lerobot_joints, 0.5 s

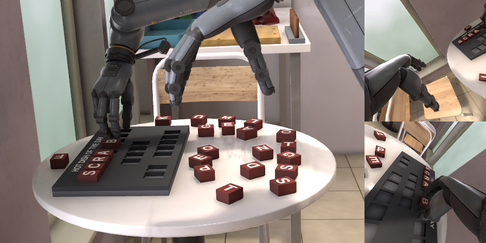R joints 46 61 -50 67 112 -62 -69, 621 -352 57, 0 0 -100, 37 93 0, 42, tips 17 18 124, 26 76 125, 6 76 125, -13 40 66. L joints 9 -2 -33 139 -19 -115 23, 427 100 235, 0 0 -100, -100 0 0, 96, tips 17 13 122, 29 -106 123, 6 -107 125, -18 -107 121. Torso joints 603. Base. Camera 469 872 419, 2 -96 -28, -100 0 -6
{"right_j1.pos": 46.1, "right_j2.pos": 61.4, "right_j3.pos": -50.1, "right_j4.pos": 66.9, "right_j5.pos": 111.9, "right_j6.pos": -62.4, "right_j7.pos": -68.6, "right_grip.pos": 44, "right_thumb_x.pos": 16.5, "right_thumb_y.pos": 17.6, "right_thumb_z.pos": 123.7, "right_index_x.pos": 26.2, "right_index_y.pos": 76.4, "right_index_z.pos": 125.0, "right_middle_x.pos": 5.6, "right_middle_y.pos": 76.0, "right_middle_z.pos": 124.9, "right_ring_x.pos": -13.1, "right_ring_y.pos": 40.3, "right_ring_z.pos": 66.2, "left_j1.pos": 9.5, "left_j2.pos": -1.6, "left_j3.pos": -32.9, "left_j4.pos": 138.8, "left_j5.pos": -19.1, "left_j6.pos": -115.1, "left_j7.pos": 23.4, "left_grip.pos": 100, "left_thumb_x.pos": 16.9, "left_thumb_y.pos": 12.7, "left_thumb_z.pos": 122.0, "left_index_x.pos": 29.1, "left_index_y.pos": -106.0, "left_index_z.pos": 123.5, "left_middle_x.pos": 5.6, "left_middle_y.pos": -106.9, "left_middle_z.pos": 124.6, "left_ring_x.pos": -18.0, "left_ring_y.pos": -107.0, "left_ring_z.pos": 121.0, "t1.pos": 603.4, "forward.pos": 0.0, "left.pos": 0.0, "turn_left.pos": 0.0}

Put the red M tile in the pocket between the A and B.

{"right_j1.pos": 34.7, "right_j2.pos": 84.7, "right_j3.pos": -60.1, "right_j4.pos": 100.9, "right_j5.pos": 85.9, "right_j6.pos": -26.4, "right_j7.pos": -4.7, "right_grip.pos": 44, "right_thumb_x.pos": 16.7, "right_thumb_y.pos": 17.7, "right_thumb_z.pos": 123.7, "right_index_x.pos": 25.8, "right_index_y.pos": 76.5, "right_index_z.pos": 125.0, "right_middle_x.pos": 5.6, "right_middle_y.pos": 76.7, "right_middle_z.pos": 124.8, "right_ring_x.pos": -13.1, "right_ring_y.pos": 40.2, "right_ring_z.pos": 66.8, "left_j1.pos": 9.5, "left_j2.pos": -1.6, "left_j3.pos": -33.0, "left_j4.pos": 138.8, "left_j5.pos": -19.2, "left_j6.pos": -115.1, "left_j7.pos": 23.5, "left_grip.pos": 100, "left_thumb_x.pos": 16.9, "left_thumb_y.pos": 12.7, "left_thumb_z.pos": 122.0, "left_index_x.pos": 29.1, "left_index_y.pos": -106.0, "left_index_z.pos": 123.5, "left_middle_x.pos": 5.6, "left_middle_y.pos": -106.9, "left_middle_z.pos": 124.6, "left_ring_x.pos": -18.0, "left_ring_y.pos": -107.0, "left_ring_z.pos": 121.0, "t1.pos": 603.4, "forward.pos": -0.2, "left.pos": 0.0, "turn_left.pos": 0.0}
